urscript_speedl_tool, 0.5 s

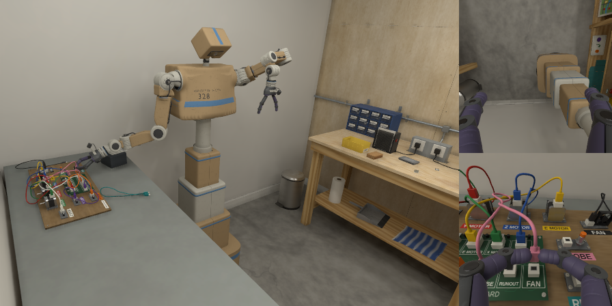R -800 747 1471, -75 41 -52, -58 -1 82, 6, tips 0 -12 130, 0 11 130. L 262 435 1772, 0 100 0, -80 0 -60, 126, tips 0 75 146, 0 -74 147. Base. Camera 814, 2 38 92, 100 -6 0

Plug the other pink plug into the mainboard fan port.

speedl(in_tool([-0.034, 0.000, 0.016, 0.00, 0.02, -0.01]), a=5) # right
rq_move(255) # right
set_thumb([0.000, 0.000, 0.000]) # right
set_index([0.000, 0.000, 0.000]) # right
speedl(in_tool([0.000, 0.000, 0.000, 0.00, 0.00, 0.00]), a=5) # left
rq_move(0) # left
set_thumb([0.000, 0.000, 0.000]) # left
set_index([0.000, 0.000, 0.000]) # left
set_base([0.000, 0.000, 0.000])
